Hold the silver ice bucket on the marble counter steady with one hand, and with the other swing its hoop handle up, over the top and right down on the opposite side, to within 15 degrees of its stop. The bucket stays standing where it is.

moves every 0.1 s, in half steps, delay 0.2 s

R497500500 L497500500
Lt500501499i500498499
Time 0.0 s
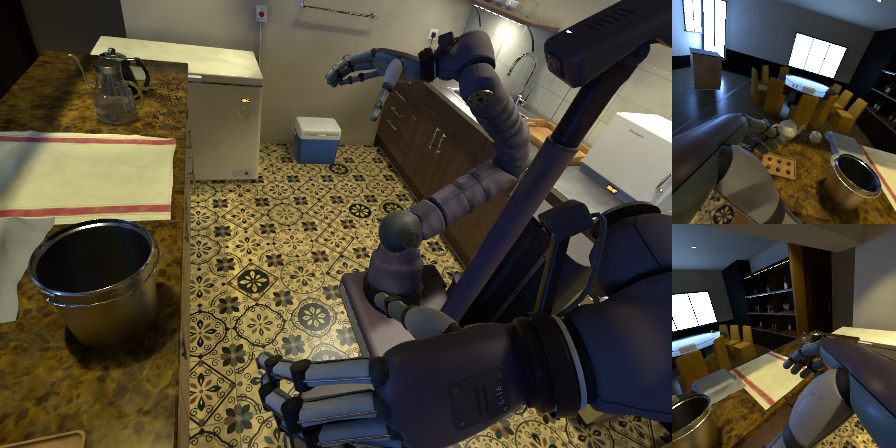C539 R520566432437566459432477569114t515476637i521609641m504609641r487610636l472611618e638601458 L513570295449563558577503564114t515524637i521391641m504391641r487390636l472389618e642574304

Lt500507496i500491495m500495497r500498499l500499500
R498500501 L498500501t500516491i500484490m500486492r500491495l499494497
Lt500519488i500483488m500482488r500487491l499490494
Lt500516487i500489490m500483487r500485489l498482486
Li500491493m500491492r500485488l498487490
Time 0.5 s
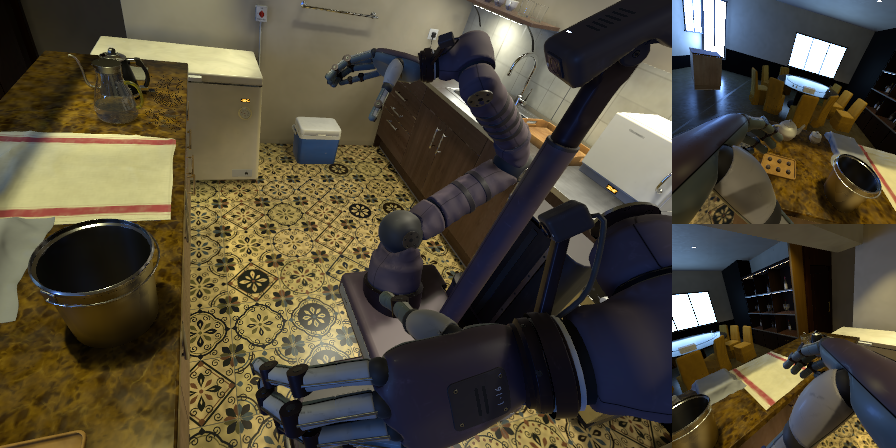C539 R520566432437566459432477569114t515476637i521609641m504609641r487610636l472611618e638601458 L512570295449563559577503564114t515532633i521381635m504384637r487387634l472388617e642574304

Lt500503496m500495495r500489492l499491492
Li500497498l499495494
hold
Rm500498500 Lm500499500
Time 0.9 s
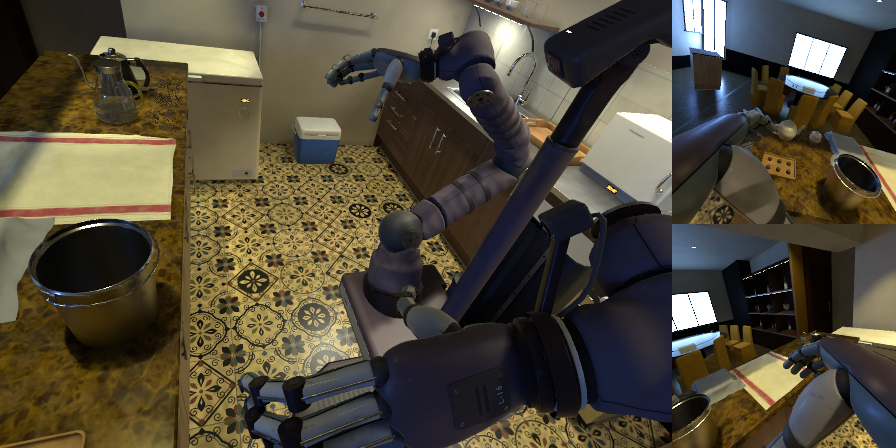C539 R520566432436566459432477569114t515476637i521609641m504609641r487610636l472611618e638601458 L513570295449563558577503564114t515548621i521367624m504368624r487367620l469370604e642574304

Ri498500500m500476498r500488501l500497502
Ri496500500m501444479r501451491l498472508
Ri495500500m502435453r502430464l501433494
Ri496500500m502458448r503443438l505426459
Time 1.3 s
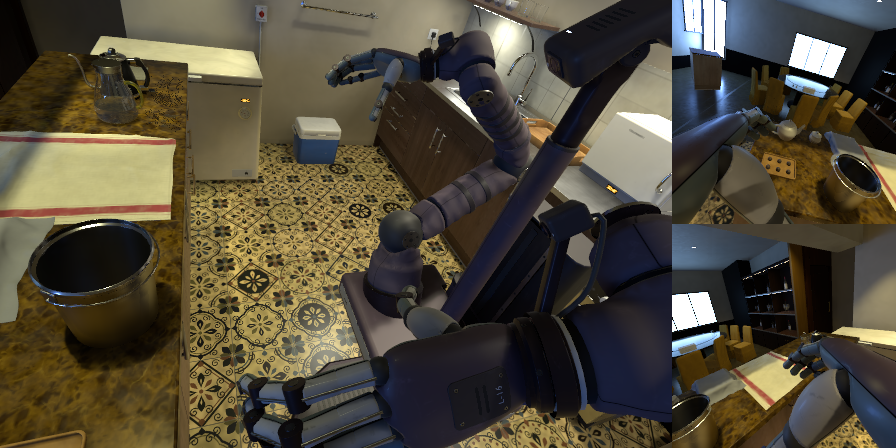C539 R520566432436566459432477569114t515476637i520609641m504601640r487607636l472610619e638601458 L513570295449563559577503564114t515548621i521367624m504366623r487366619l469370603e642574304

Rm502484465r502474453l506459441
Rl504490458
Rm500499495r501500492l502501484
Rt500501500i500499500r500501494l501501494
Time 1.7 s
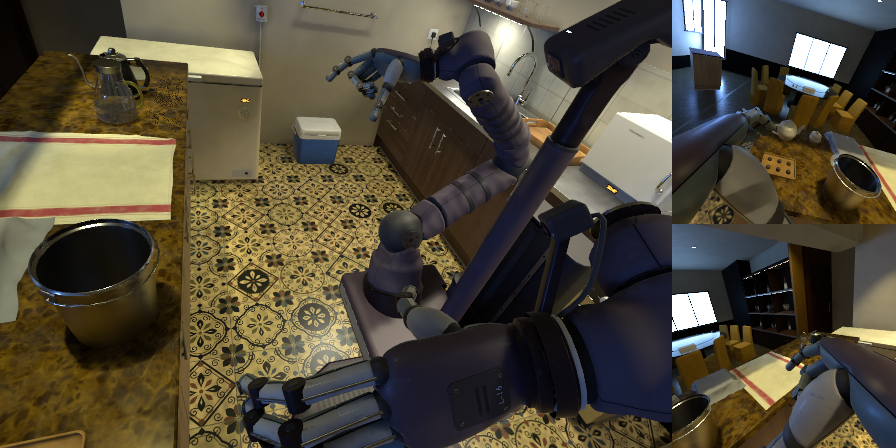C539 R520566432436566459432477569082t515475637i515609641m506536585r490532579l476529582e638601458 L513570295449563559577503564114t515548621i521367624m504366623r487366619l469370603e642574304

R491502497500498500500 L492506503
R481502494502496503500t500503501i500499500 L483516507501500502500
R463506489503494505500t500502501i500498500l500500499 L466530514504500502500
R447510483504490509500t500504502i500499500 L450546520505500504500
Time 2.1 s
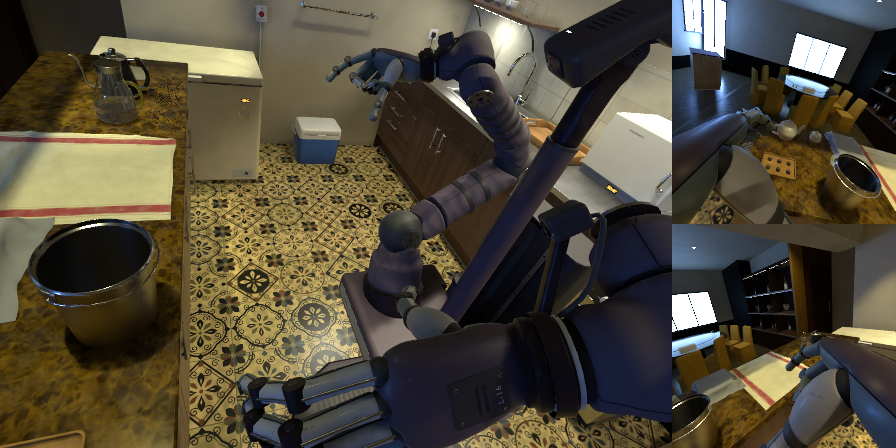C539 R520566432437566459432477569081t515476637i515609641m506535580r491532571l478532563e638601458 L512570295449563559577504564114t515548621i521367624m504366623r487366619l469370603e642574304

R430516476505486511500t500505502i500498501 L435560526508498504500
R421522470506484515500t500509503i500493501m500500498r500500498l500500498 L426570530508498504500
R417526468507482517500t500502501i500496500m501500500r501500500l501500500e476474504 L421576533509498506500
R414530465507482517500t500500499i500498499m500500501l500500501e478472500 L421576533507498507500
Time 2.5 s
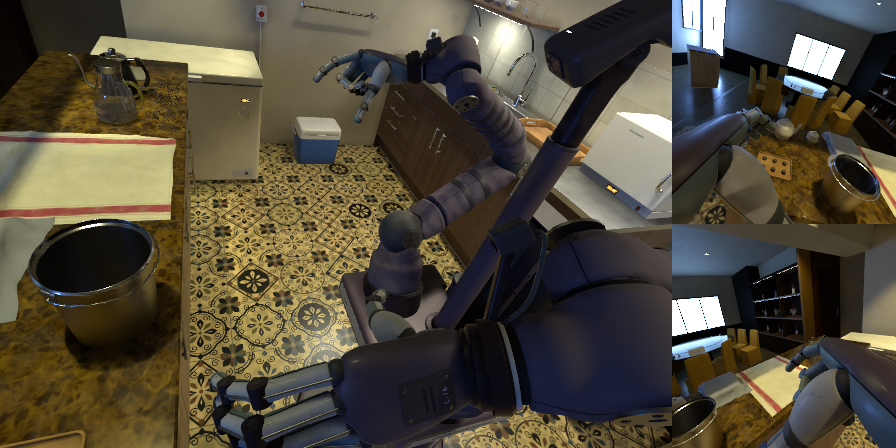C539 R512567429436564457429472564075t515481639i515607641m506535580r491532571l478532563e636599459 L505577299447560560577503564114t515548621i521367624m504366623r487366619l469370603e640573304

R418534462507482517500t500500499i500498499m500500501r500500501l500500501 L424576534507498507500
R419538461507482517500t499500500i500499500 L424576534507498507500
R423542459507482517500t500509502i500490501m500500498r500500498l500500498 L427574531509498506500
R425544459507482517500t500504500i500495500m500499500r500500499l499500500 L430572532509498506500
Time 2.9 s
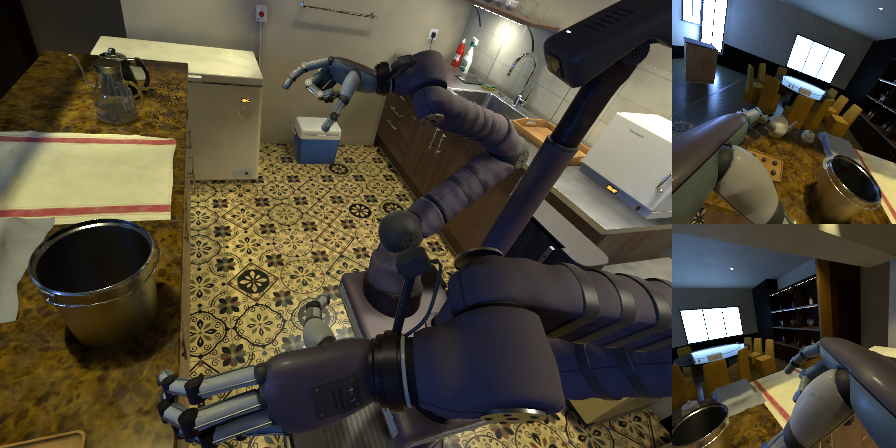C539 R497572423435560453425462554069t515484640i515602641m507535580r492532570l478532563e632593459 L491590305445555563576503565114t515548621i521367624m504366623r487366619l469370603e632569304

R429548457507482517500t500502499i500497500m500500501r500500501l500500501 L431570531509498506500
R433552456506480515500t500499498i500498499m500500501r500500501l500500501 L434570531507498507500
R435556455506480515500t500502499i500496499e455426356 L435568529506498505500
R438558456506480515500i500499500e437430385 L437568529506498505500
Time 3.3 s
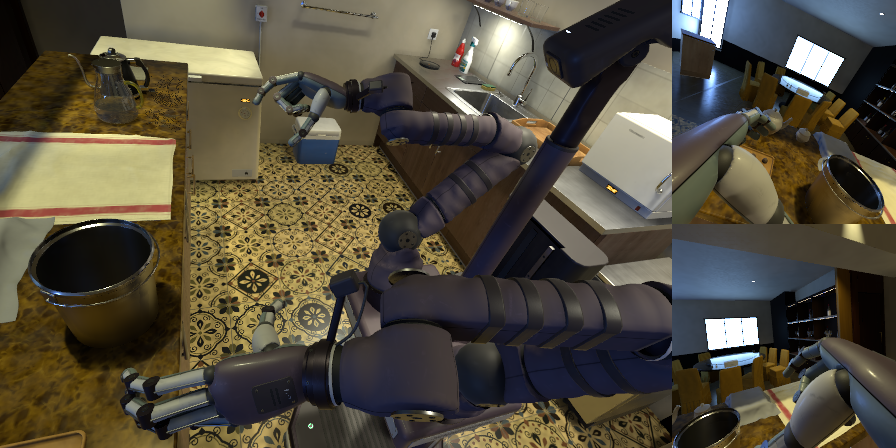C539 R483580415435556449424451544060t515489640i515595641m507535580r491532570l477532562e628584448 L478603311443550565576502565114t515548621i521367624m504366623r487366619l469370603e620564303

R439560457507482517500t500510501i500491500m500500498r500500498l500500499e422436437 L439566528508498504500
R440562459505482518500t500502500i500498500m500500499r499500500l501500500e412444493 L442564528508498504500
R443564460505482518500t500508501i500491500m500500499r500500499l500500499e403450526 L445562529506500505500
R447566459507482517500t500503499i500497500m500500501r500500501l500500501e395456549 L446562528506500505500
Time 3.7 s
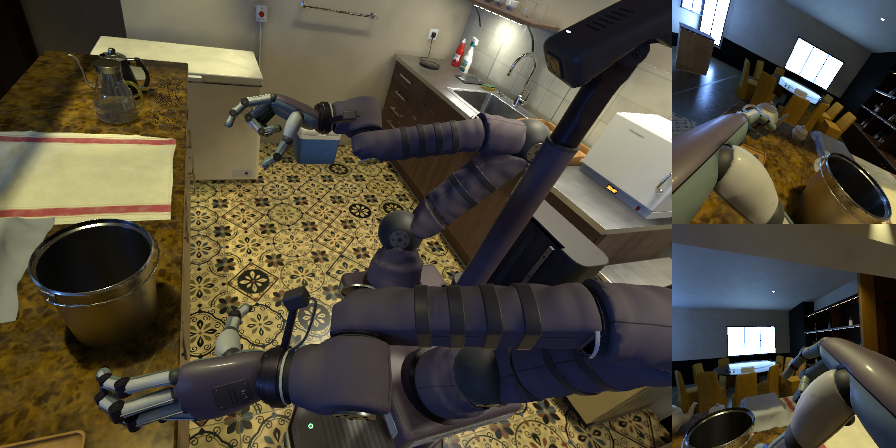C539 R472590407437553444424443531054t515493640i515590641m507535580r491532570l478532562e618571429 L466615317441545567575501566114t515548621i521367624m504366623r487366619l469370603e606562302

R450568457509482516500i500496500e386462564 L449560528506498505500
R452570455509482516500e377470571 L451560527506498505500
R454572459509482516500t500506501i500491499m500500499r500500499l500500499e368478573 L452558526506498505500
R457574456507482517500t500504500i500496500m500500501r500500501l500500499e364488563 L454560525506498505500
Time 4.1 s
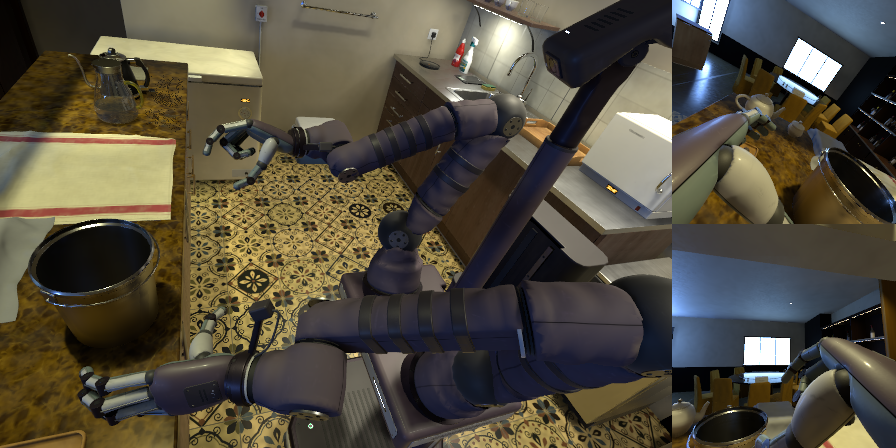C539 R462602399438549439428434520045t515500639i515584640m507535580r491532570l478532563e600563436 L456626322439541568575501566114t515548621i521367624m504366623r487366619l469370603e590562302

R461576459506482515500i500497500r500500501e361496548 L455558526506498505500e416516512
R464580459508482514500t500501500i500499501m500500501 L458558527506498505500
R469580463508482514500t500502500i500497500 L461556527505500504500
R474580467507482517500t500503500i500496500r500500499 L465558527505500504500
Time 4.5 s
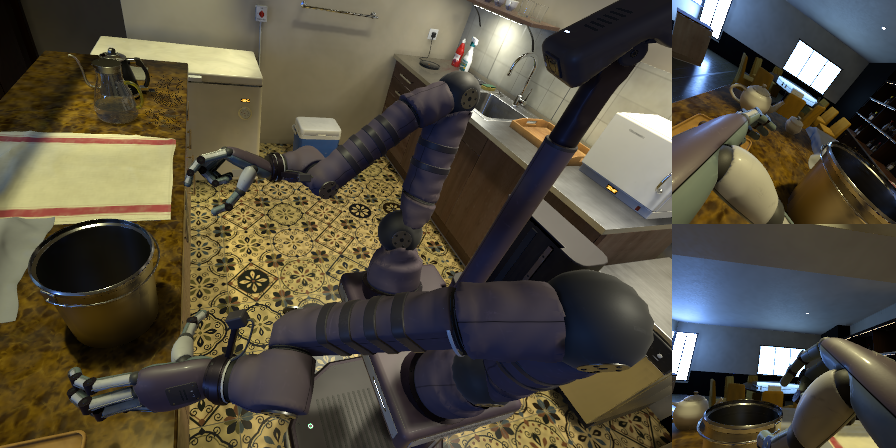C539 R453615391440546434433426509038t516504639i515578640m507535580r491532571l478532562e576560448 L448637327438536569574501567114t515548621i521367624m504366623r487366619l469370603e575564303

R482570474505484514500t500504500 L471552525505500504500
R489556484505488511500i500499500 L478542520505498504500
R496536491503492508500i500499500 L488526514
Rt500504500i500494499m500500498r500500499
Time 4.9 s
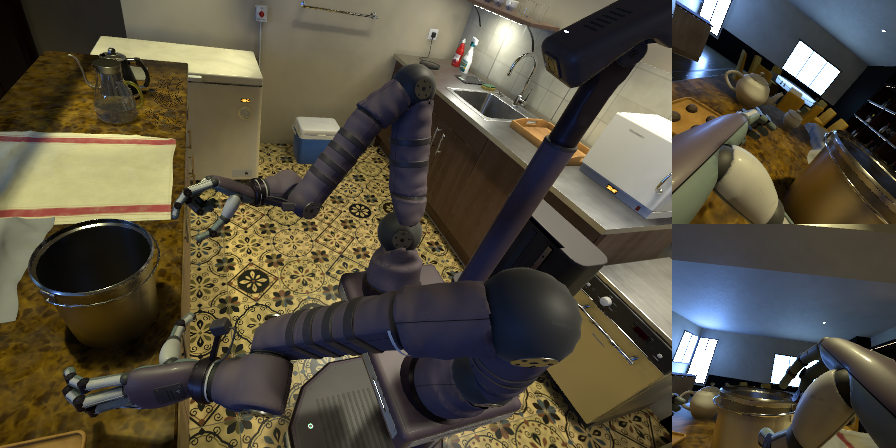C539 R448629385443544430440420498033t515507639i515574640m507535580r491532570l478532562e553562451 L441647332437533570574500567114t515548621i521367624m504366623r487366619l469370603e561569305

Rt500499500i500499500m500500499r500500501
Rt500505500i500496500m500500499r500500499
Rt499500500i500504501m500500501r500500501
hold
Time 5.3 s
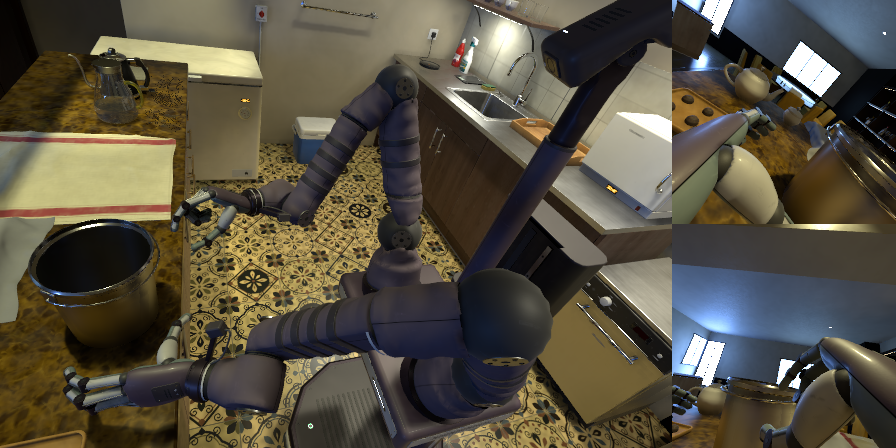C539 R447634384444543429443418495028t515510640i515570640m507535579r491532570l478532562e546564451 L439650334436531570574500567114t515548621i521367624m504366623r487366619l469370603e557570306

Rt500498500
hold
R504496499 L504496499
hold
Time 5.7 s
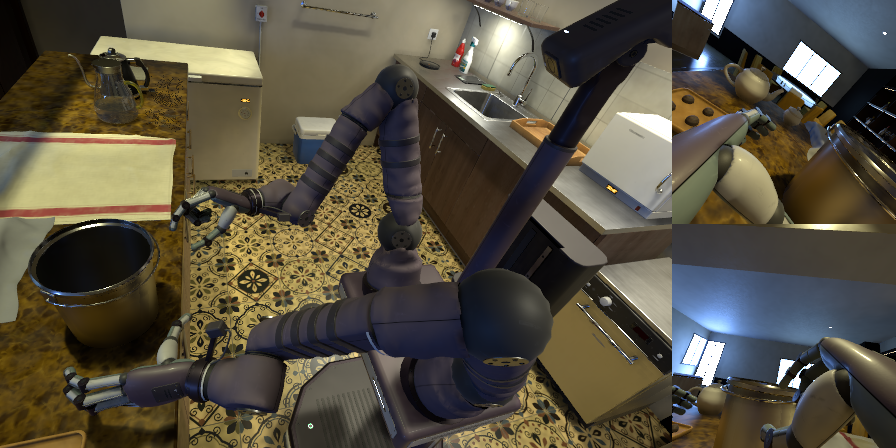C539 R447634384444543429443418495029t515510640i515574641m507535580r491532570l478532562e546564451 L439650334436531570574500567114t515548621i521367624m504366623r487366619l469370603e557570306

hold
hold
L501500502i500501501m500501501r500501501l500498498
L489506512t500498501m500501500
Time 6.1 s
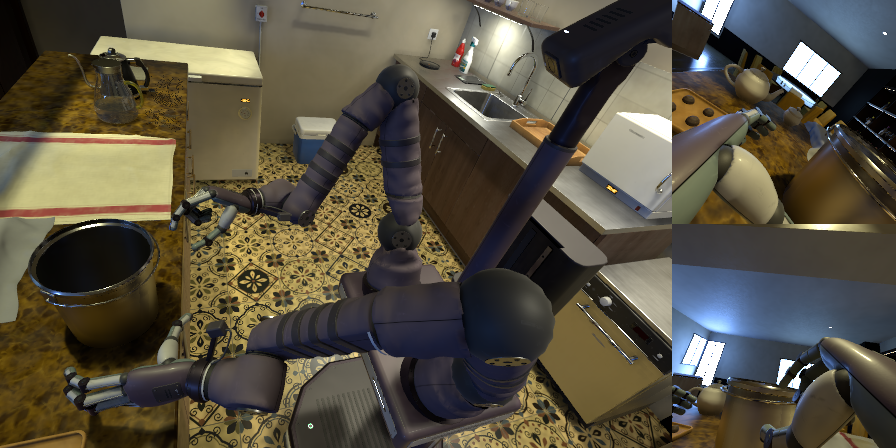C539 R447634384444543429443418495029t515510640i515574641m507535580r491532570l478532562e547564451 L439650334436531570574500568114t515548621i521367624m504366623r487366619l469370603e557570306

L475512527t500497502i500502501m500501500r500503502l500499500
L462518544t500499501i500501500
L457518550t500499501i500501501m500501501r500503503l500502502
L457516550t500500501i500503503m500504504r500502502
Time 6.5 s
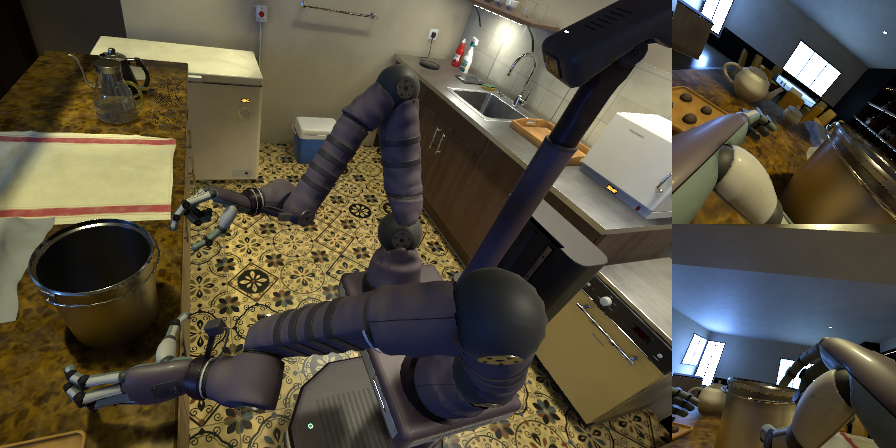C539 R447634384444543429443418495030t515510640i515574641m507535580r491532570l478532562e547564451 L437651336436531570574500567114t515546621i521368624m504367624r487367620l469369603e555571307

L460512547i499500500m500499500r500503502l500502502
L462508544t500498502i500501501m500500499
L466504538m500501500r500502502l500501501
L471502532i500502502
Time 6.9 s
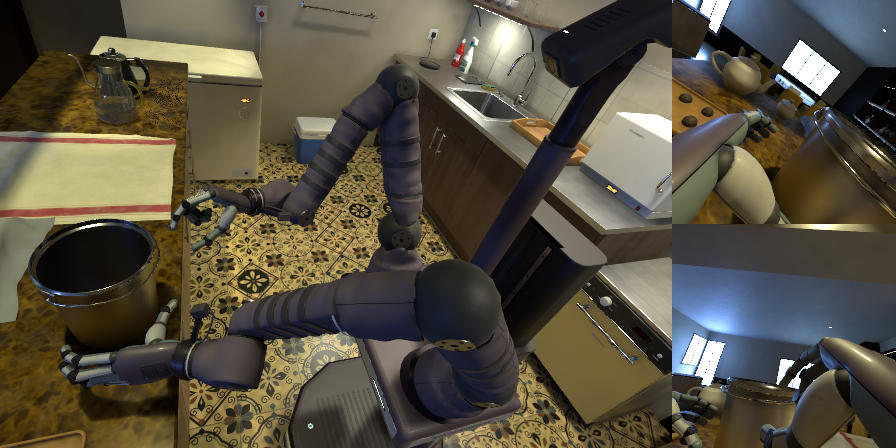C539 R447634384444543429443418495030t515510640i515574641m507535580r491532570l478532562e547564451 L429655344436531570574500567114t515546623i521370626m504369626r487371623l469371605e547575312

L477500526t500499501i500503503m500503504
L487498519i500501500m500499500
Lt500498502i500501501m500500499
L501498502t500500499i500501501m500501500
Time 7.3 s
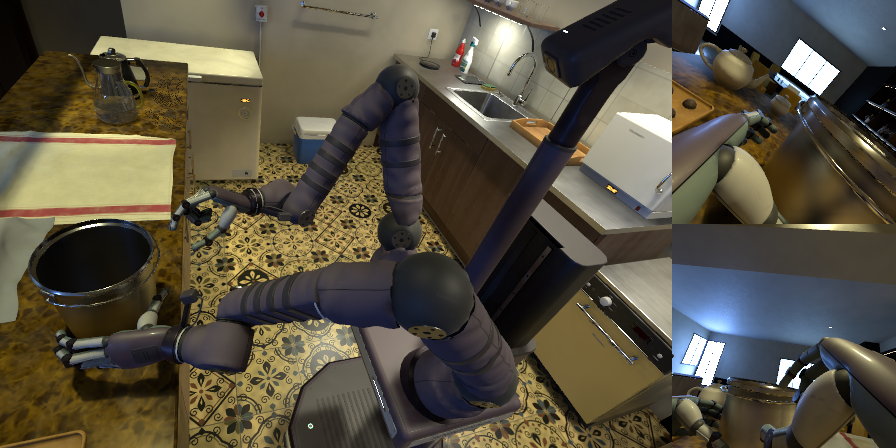C539 R447634384444543429443418495030t515510640i515574641m507535580r491532570l478532562e547564451 L423656351436531570574500567114t515544625i521372628m504371627r488372625l470372606e542577317

Lt500499501i500503502r500505503l501505504
R502498499 Lt500496503i500505504m500503504r500506504
Li500505504m500504504r500505504l501505504
Li500504504m500504504r500504503l501504503
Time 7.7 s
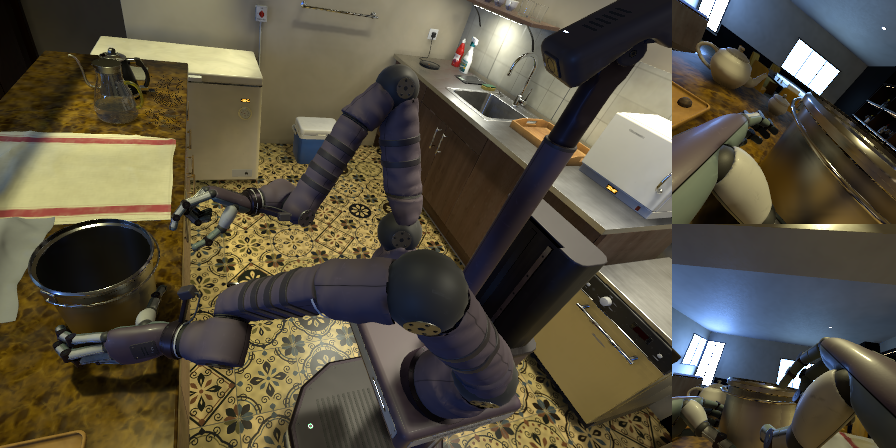C539 R447634384444543429443418495030t515510640i515574641m507535580r491532570l478532562e547564451 L422656352436531570574500567114t515542625i521373629m504371627r488374626l470373607e542578317

Lt500498502i500505504m500505504r500505503l501504503
Lt500498502i500506504m500505504r500505503l501505503
Lt500497503i500507504m500506504r500505503l501505503
Lt500496502i500507503m500501500r500504503l501504503
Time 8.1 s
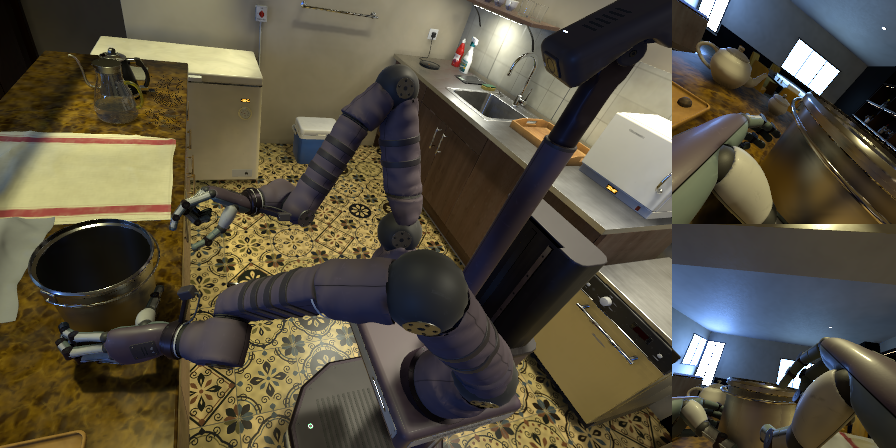C539 R447634384444543429443418495030t515510640i515574641m507535580r491532570l478532562e547564451 L422656352436531570574500567114t515538629i521379635m504376632r488381631l471380612e542578317

Lt500495502i500502500r500505503l500504503
Lt500498500i500502500m500503500
Lt500498501i500504501
hold
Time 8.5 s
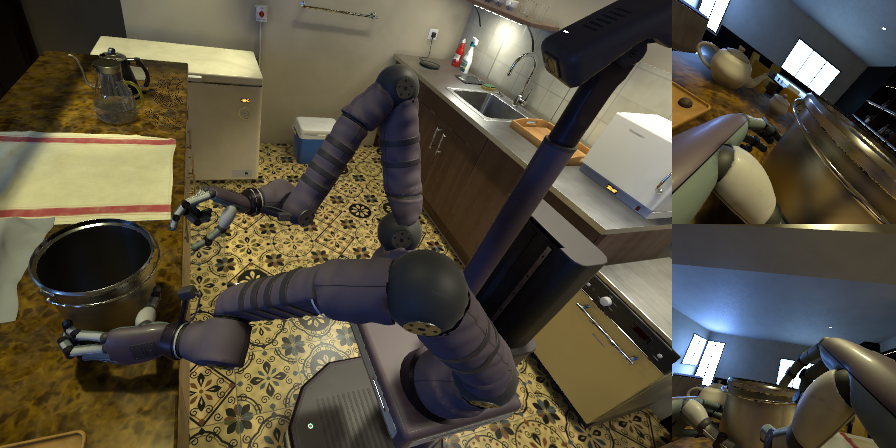C539 R447634384444543429443418495030t515510640i515574641m507535580r491532570l478532562e547564451 L422656352436531570574500568114t515534632i521385638m504379634r488387635l472385616e542578317

Lm500502501
Lm500501501
hold
Li500504502m500502501r500501500l501501501
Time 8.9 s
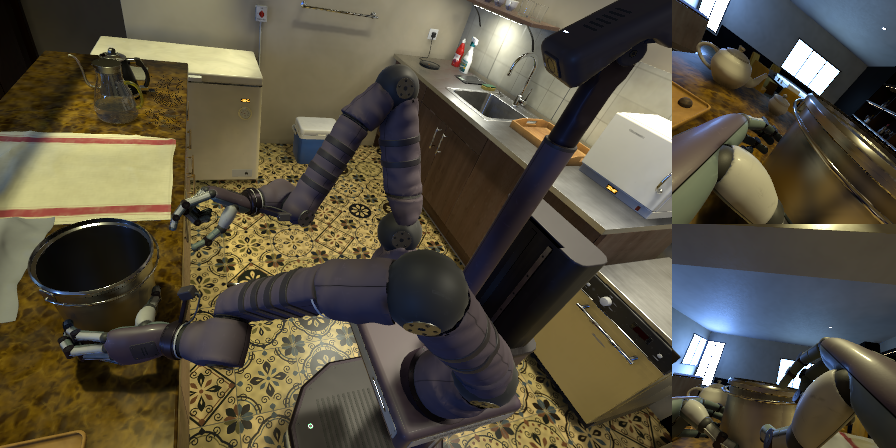C539 R447634384444543429443418495030t515510640i515574641m507535580r491532570l478532562e547564451 L422656352436531570574500568114t515533632i521386638m504381634r488389636l471387617e542578317

R500498497
R488498489
R474496479 Lt500498501m500502501r500501500l500501501
R457494469
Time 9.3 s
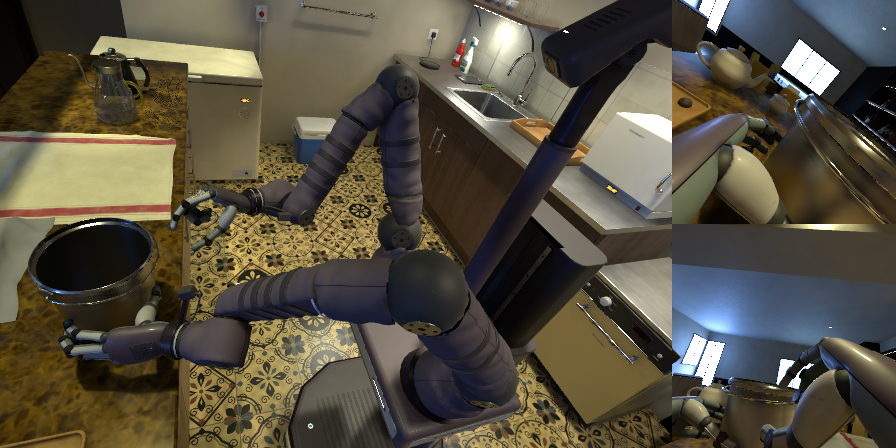C539 R447634384444543429443418495030t515510640i515574641m507535580r491532570l478532562e547564451 L422656352436531570574500568114t515533633i521387639m504381635r488390636l472388618e542578317

R452494465500498500500
R453494464 Lt500497501i500504501m500502501
R459494470
R471494476
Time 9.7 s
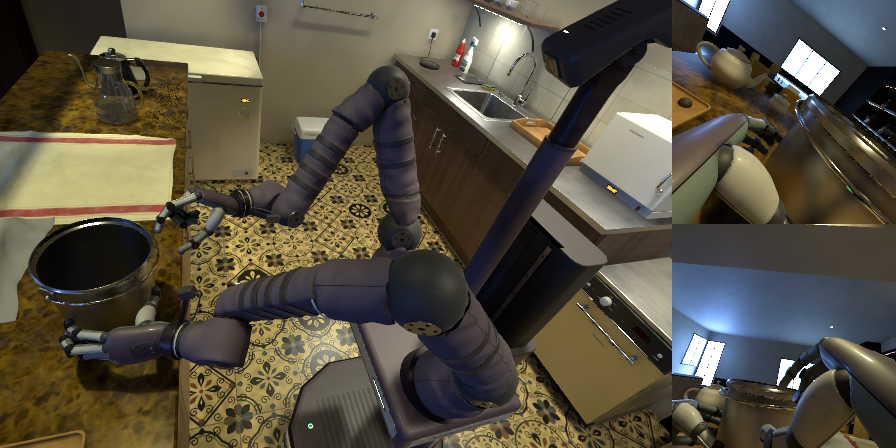C539 R440633379445543429442418495030t515510640i515574641m507535580r491532570l478532562e540566451 L422656352436531570574500568114t515532633i521387639m504382636r488391635l472390619e542578317

R480490482500502500500t500502500i500498500
R492480489500502497500t500506500i500494499m500500498r500500498l500500499
R501472494497502492500t500504500i500496500m500501500r500500499l500500501
R503464500494504485500t500507499i500493498m500500499r500500499l500500499
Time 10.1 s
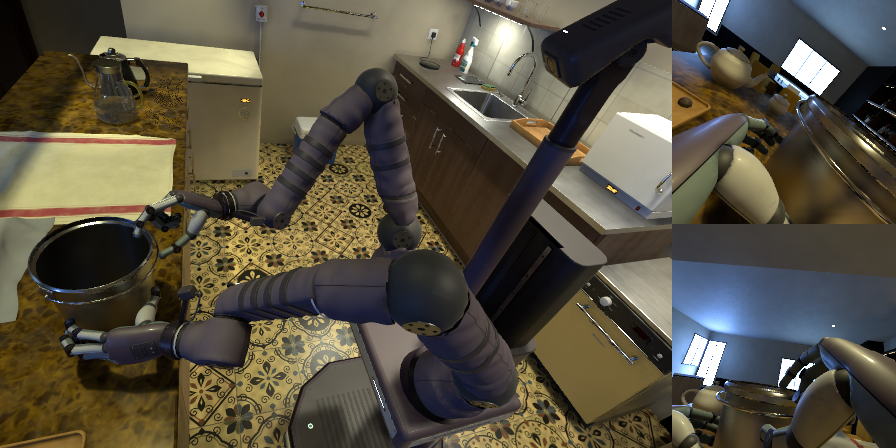C539 R434632375445543428442418495029t515510640i515574641m507535580r491532570l478532562e535568450 L422656352436531570574500568114t515531633i521388639m504383637r488391635l472390618e542578317

R500462503491508477500t501513498i501487496m500500496r500500496l500500497
R493464505491510472500t502520496i502481493
R489466505488512469500t501514498i501489497m500500496r500500496l500501497 Lt500498501m500502500r500501500l500501500
R485466506487512468500t501511498i501492499m500500496r500501496l500501497 Lm500502501r500502500
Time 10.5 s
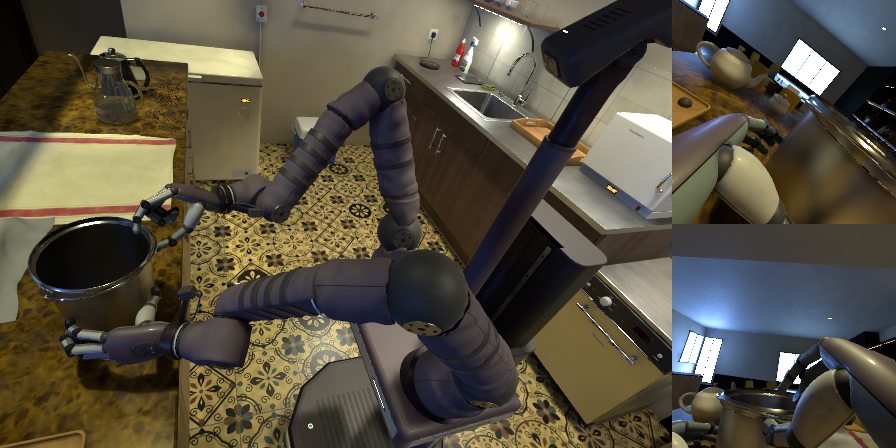C539 R433627374447546428436424499016t515519639i515563638m507535578r491532568l478532561e540566449 L422656352436531570574500568114t515531633i521389640m504383637r488391635l472390618e542578317

R482470505488514465500t499491503i498512506m500500505r500500505l500500504 Lt500499501m500502501
R479474505486514463500t499487503i498511505m500500503l500499505 Lt500498501i500502501m500503501r500502500l500501501
R477478506486516463500t499489503i499507504m500500506 Li500503501m500502501
R476482507486516463500t500499501 Lt500497502i500506500m500504502r500506500l500509502
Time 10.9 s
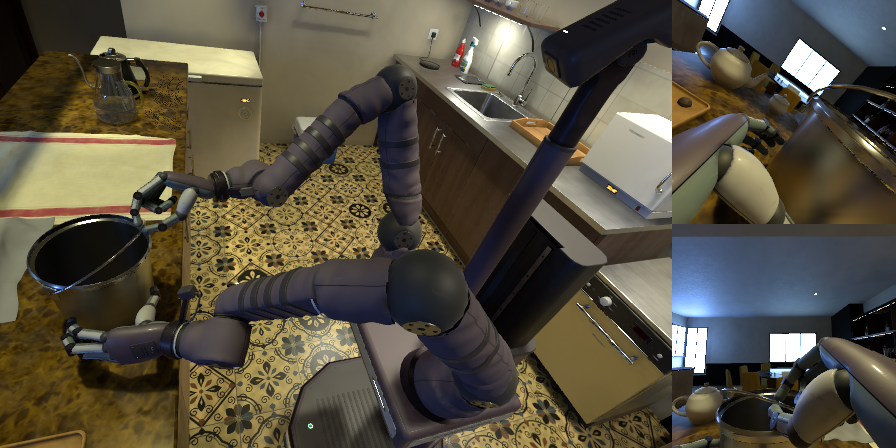C539 R430622376451550428422438510000t516531638i516553637m507535574r491533565l478532558e546564449 L422656352436531570574500567114t515529634i521391640m504385638r488392635l472391619e542578317

R483486504492512474500t500503500 Lt500501501l500508501
R492492503495506486500 Lt500503499i501499500m500504502r500506500l500505500
Rt501503499 Lm500504501r500506501l500504500
Lt500494503i500503501m500499500r500499501l500496500
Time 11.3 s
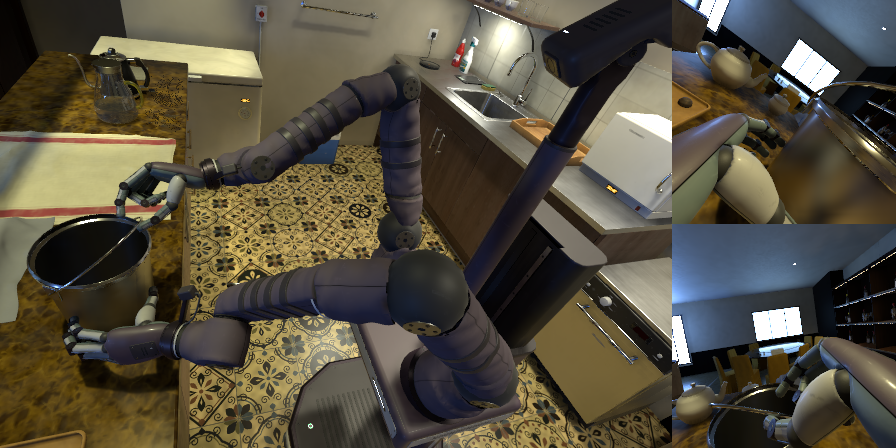C539 R426619377456554428412458522012t515521640i515561641m507535580r491532570l478532562e547563448 L422656352436531570574500568114t515528636i520396640m504389639r488398635l472399621e542578317

R503498500t501502499 L503498500t500491504i500506500m500500499
Rt500502500 Lt500492504i500507500m500502501r500498500l500497500
Rt500501500 L502498499t500494503i500505500m500503501r500502499l500502500
Lt500498500i500501500m500501500r500501500l500501500
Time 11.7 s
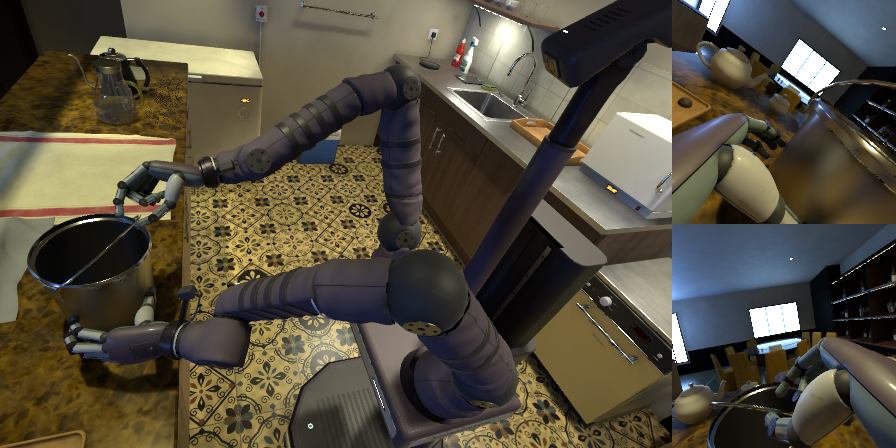C539 R426619377456554428412459523009t515524639i515561641m507535580r491532570l478532562e547563448 L422656352436531570574500568114t515526637i521397641m504389640r488399636l472396621e542578317

Rt500499500 Lt500503499i500498500m500498499r500499500l500499500
Lt500505498i500495500m500496498r500496501l500499501
Lt500506497i500494500m500494497r500495500l500498500
Lt500511494i500486496m500489494r500485496l499486493
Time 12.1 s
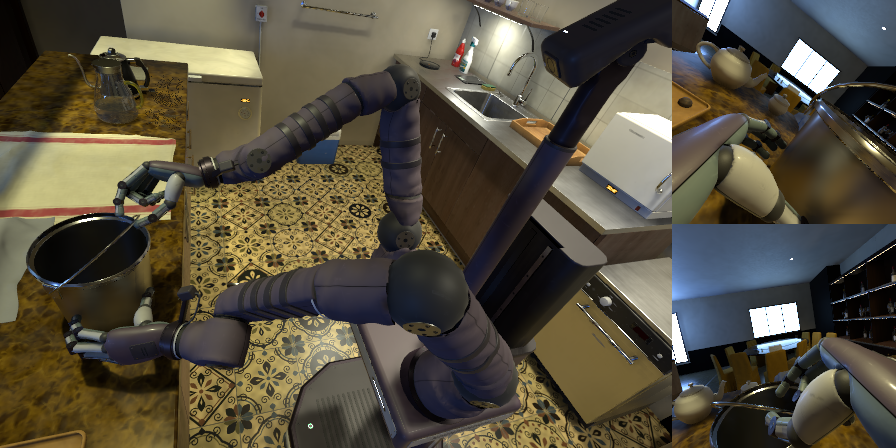C539 R426619377456554428412459523008t515524639i515561641m507535580r491532570l478532562e547563448 L422656352436531570574500567113t515523637i521399641m504391640r488399636l472397621e542578317

Lt500513491i500483492m500485490r500479490l498483490
Li500485491m500491494l499487492
Lt500504497i500492495m500497499
L500498503m500501501l500496497
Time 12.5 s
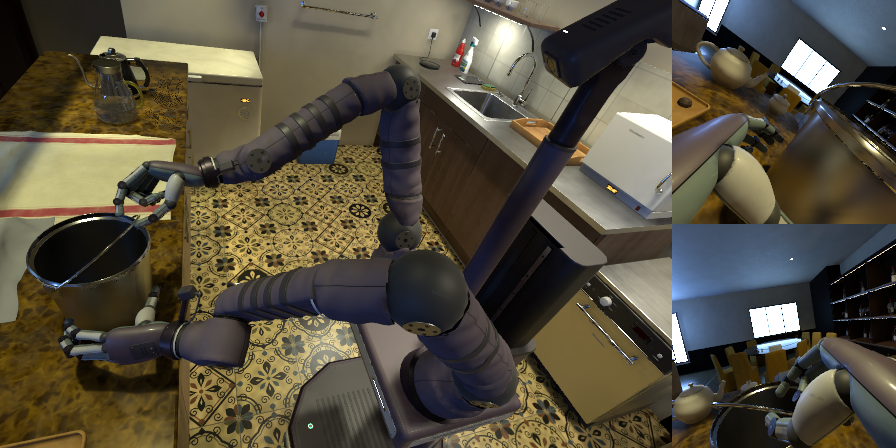C539 R426619377456554428412459523009t515523639i515561641m507535580r491532570l478532562e547563448 L422656352436531570574500567114t515536631i521384637m504379633r488383632l471383615e542578317

L495498511l499496496
L491498518
L489496522t500499500
L491496518l500496497
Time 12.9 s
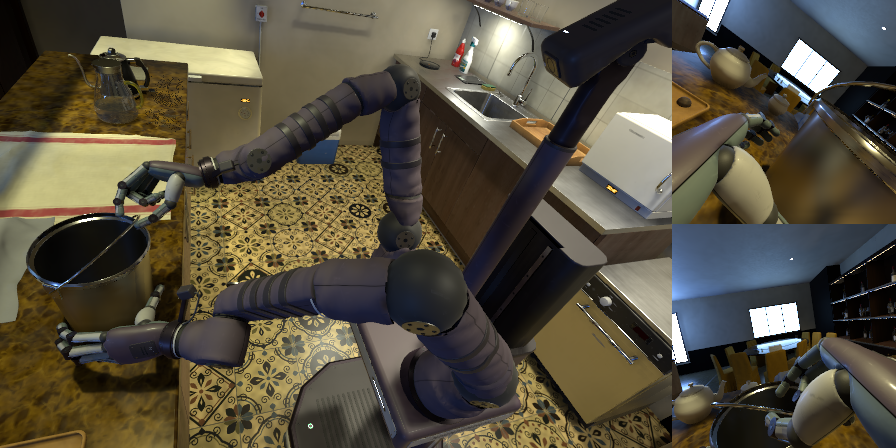C539 R426619377456554428412459523009t515523639i515561641m507535580r491532570l478532562e547563448 L422656353436531570574500567114t515540628i521376632m504376631r488375627l471377610e541578318

Ll500496497
hold
hold
Lt500496504i500505504m500505504r500505504l501506504
